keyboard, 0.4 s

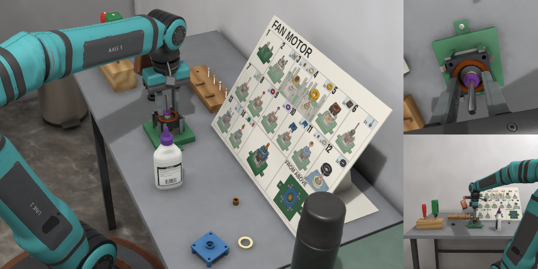R -86 799 1109, 0 100 0, -91 0 -41, 30. Camera 889, 0 62 78, 100 0 0

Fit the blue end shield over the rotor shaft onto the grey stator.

> d41 r13 s47 q3 z40
